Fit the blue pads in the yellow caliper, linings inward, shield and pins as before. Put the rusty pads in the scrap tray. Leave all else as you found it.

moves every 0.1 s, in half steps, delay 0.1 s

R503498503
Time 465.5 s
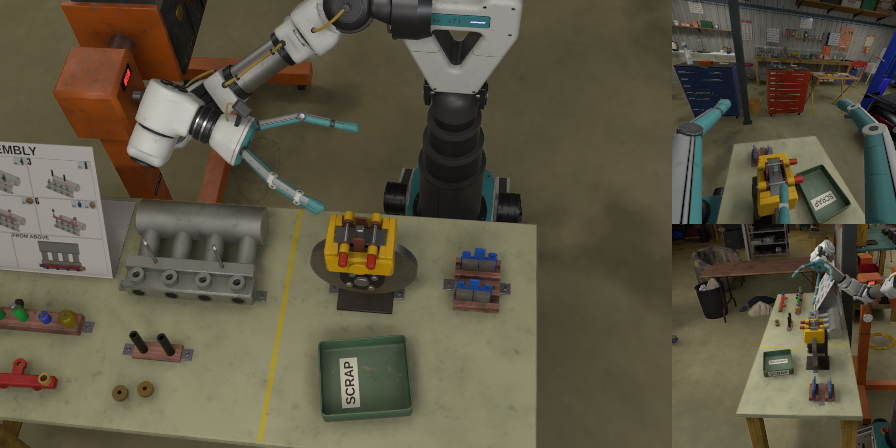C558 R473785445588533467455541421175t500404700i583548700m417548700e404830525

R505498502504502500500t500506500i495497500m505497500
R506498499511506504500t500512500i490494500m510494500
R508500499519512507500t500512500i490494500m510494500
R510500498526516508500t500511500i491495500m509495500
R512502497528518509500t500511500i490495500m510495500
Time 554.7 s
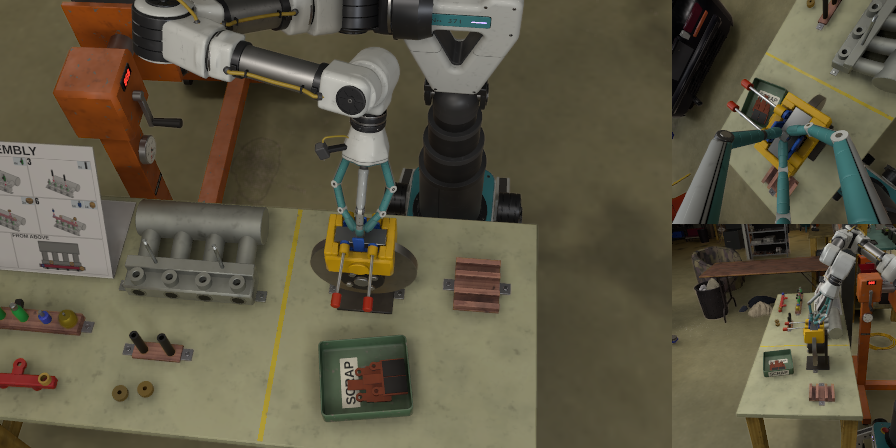C558 R484822444488590458507543590010t500490698i511505699m489505698e410749501

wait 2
Rt500503499i487496496m512499497
Rt500501500i496499499m504500499
Rt500499500i501500500m499500500
Rt500499500i501501500m499501500
Rt500498500i501501500m499502500
Rt500498500i502501500m498502500
Rt500496500i503502500m497503500
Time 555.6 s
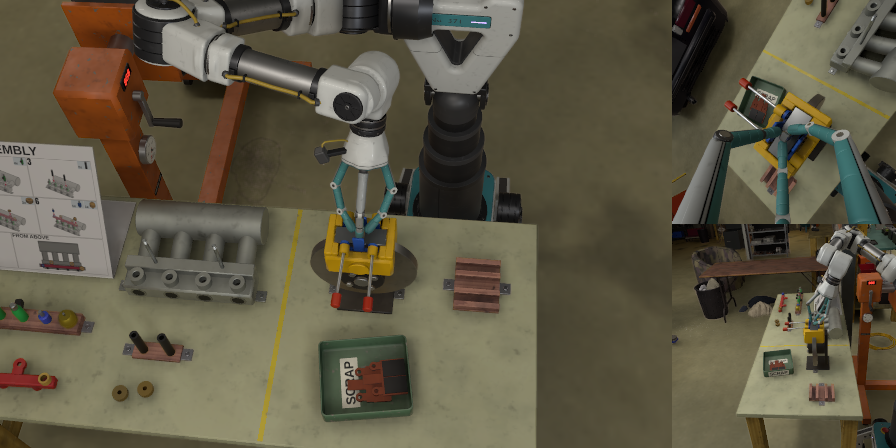C558 R484822444488591461507540591014t500488699i513506699m487505699e410749500

Rt500496500
Rm500501500
hold
R503496501m501499500
R503484501t500498500
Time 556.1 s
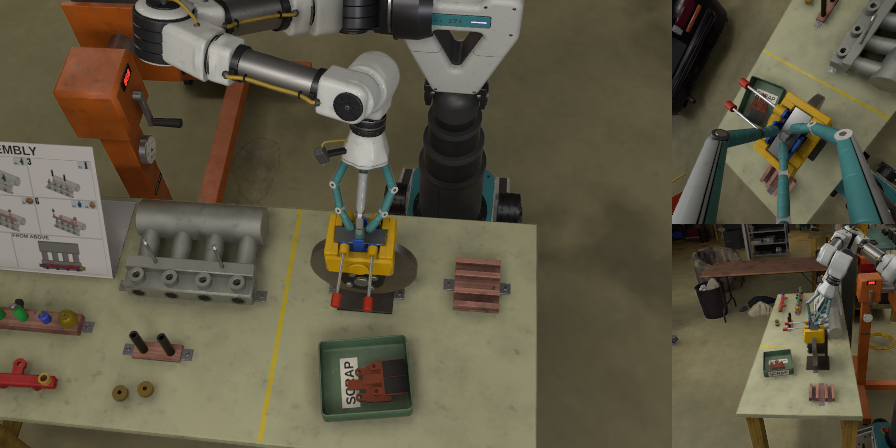C558 R484822444488591461507540591021t500485698i516507699m485508698e410749500

R502470499t500496500i501501499m499500500
R499456487502502499500t500495501i501502500m499502501e498486514
R493452470504502498500t500497501m498502501
R482460440506502495500t500499501
R471476412510502493500m499501500
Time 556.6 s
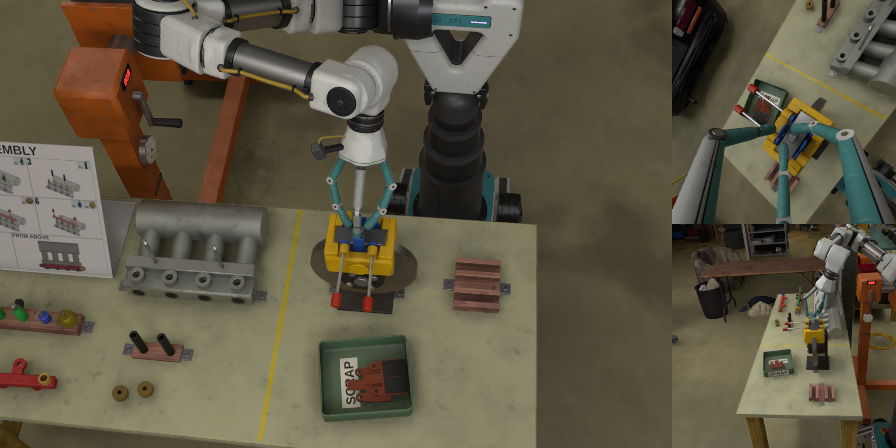C558 R483816441489592462508539592026t500480699i517509699m484509699e410747502

R464496391511502491500
R462512381513502490500i500501500e509528467
R465524388511502491500
R468530405510502493500
R477528429506502495500
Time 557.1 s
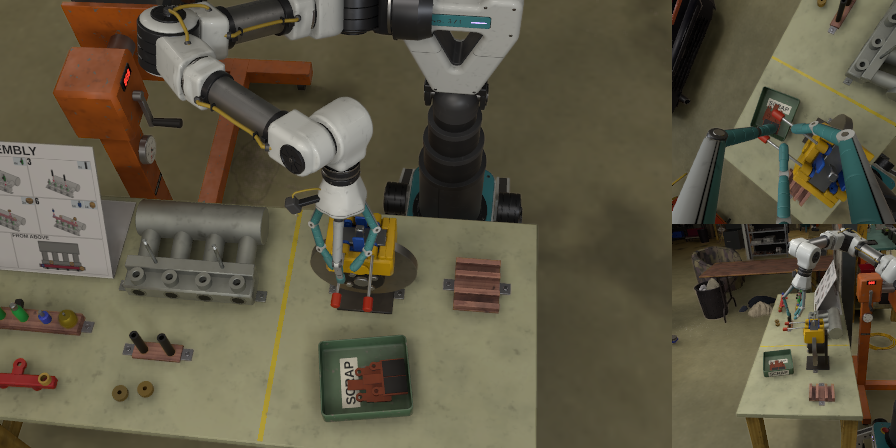C558 R476817418495596472512529595027t500480700i517510699m483510699e412751496

R485522452505502496500
R493512475
hold
hold
hold
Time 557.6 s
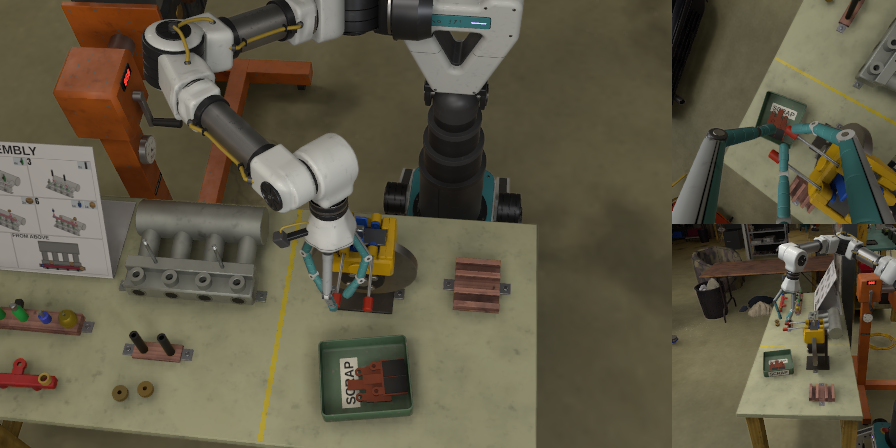C558 R473821410497597475514526596027t500480700i517510699m483510699e413755492

hold
R501506502
R501514502
R501526502
R500532500
R501530502
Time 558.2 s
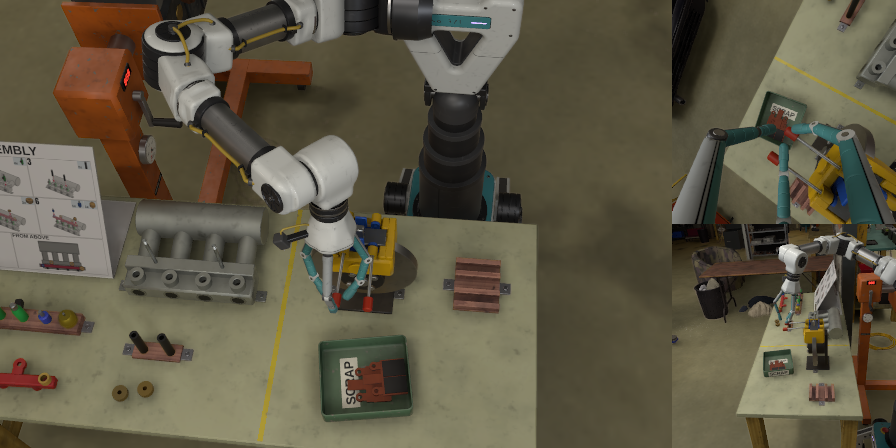C558 R473823410497597474514526596027t500480700i517510699m483510699e413756492

R501524502
hold
hold
hold
Rt500503500i498499500m502499500
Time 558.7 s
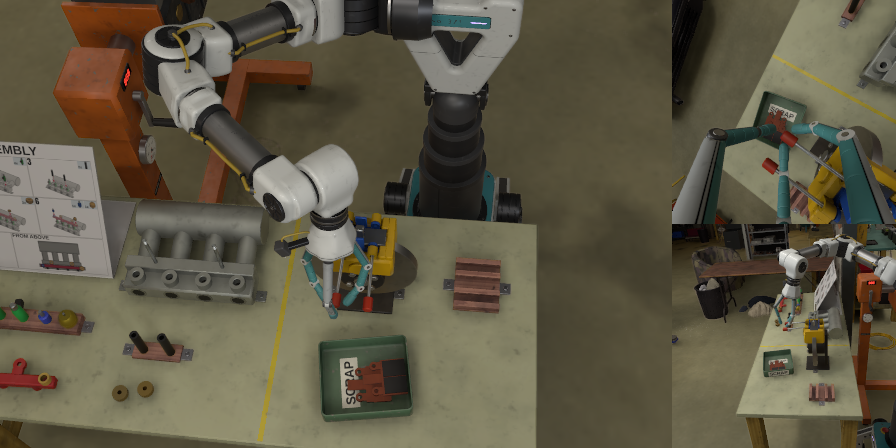C558 R473828410497597474514526596027t500480700i517510699m483510699e413758491

Rt500505500i496498500m504498500
Rt500505500i496498500
Rt500505500i496497500m504498500
Rt500505500i496497500m504498500
Rt500505500i500499500m504498500
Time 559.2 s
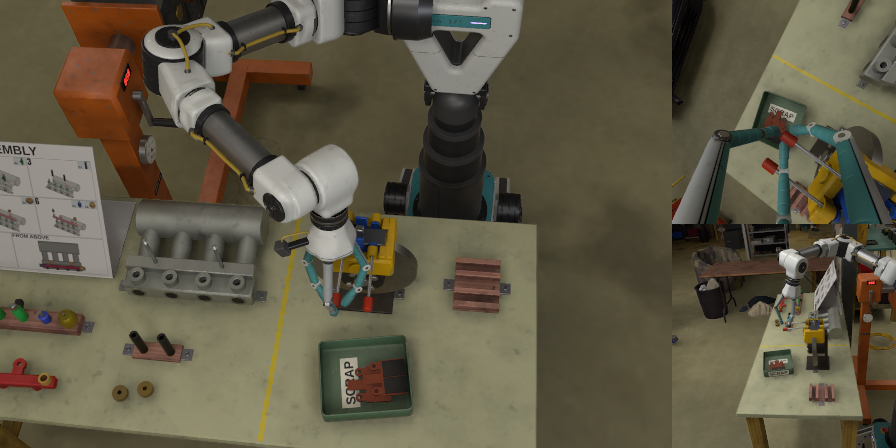C558 R473828410497597474514526596017t500487700i513508700m487508700e412758491

Rt500505500m500501500
R503498501t500505500m499500500
Rt500505500i499500500
Rt500503498i494497498m506497498
Rt500506497i489494496m512494496
Rt500507497i489493496m511494496
Rt500508497i488493496m511494496
Rt500509497m512494496
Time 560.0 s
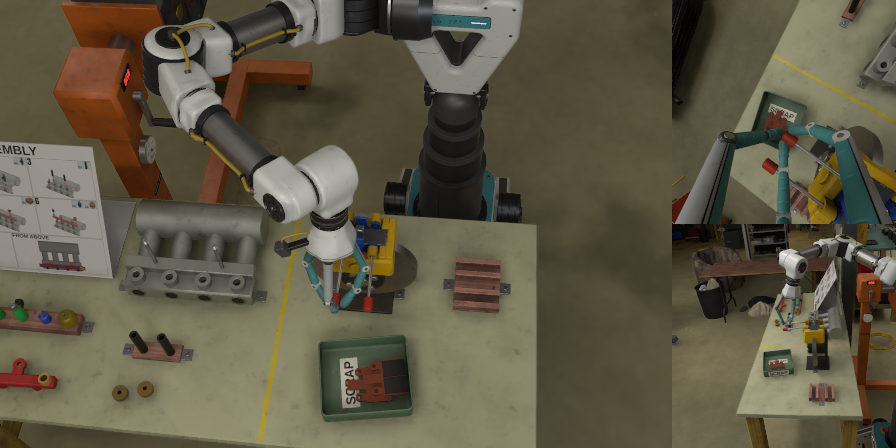C558 R473828410497597474514526596009t500493699i512506699m489506699e412758491

hold
hold
Ri488493495
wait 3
R507492510
R511488519
R513486534
R514488546t500513495i485495495m514496495
R513490558t500516494i484497495m515498495
R512492567t500520493i482497494m517496493e484494527
